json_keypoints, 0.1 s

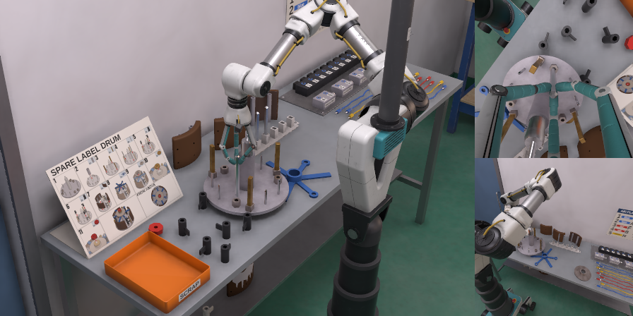R 446 46 220, 0 0 -100, 98 21 0, 6, tips 0 -11 198, 8 4 199, -7 4 199. Base. Camera -708 1463 1463, 52 -64 -56, -77 -63 1
{"arm": {"points": [445.3, 46.4, 339.7, 432.9, 43.7, 219.7, 458.3, 49.3, 219.8], "thumb": [0.0, -10.5, 198.0], "index": [8.0, 4.4, 198.7], "middle": [-7.5, 4.3, 198.8]}, "base": [0.0, 0.0, 0.000]}

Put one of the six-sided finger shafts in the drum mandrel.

{"arm": {"points": [444.7, 46.0, 334.7, 424.8, 42.0, 214.6, 464.9, 50.8, 214.7], "thumb": [0.0, 7.8, 191.0], "index": [-17.3, -11.1, 185.7], "middle": [18.4, -11.5, 185.0]}, "base": [0.1, 0.1, 0.000]}
